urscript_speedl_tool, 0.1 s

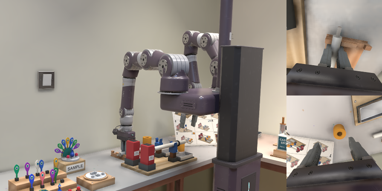R 264 353 1841, -11 98 17, -82 0 -57, 76. L -81 482 1678, 0 100 0, -70 0 71, 19. Base. Camera 509, 0 10 99, 100 -2 0

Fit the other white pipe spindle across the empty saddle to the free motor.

speedl(in_tool([0.000, 0.000, 0.000, 0.00, 0.00, 0.00]), a=5) # right
rq_move(48) # right
speedl(in_tool([0.006, -0.001, -0.110, 0.00, 0.00, 0.00]), a=5) # left
rq_move(255) # left
set_base([0.000, 0.000, 0.00])
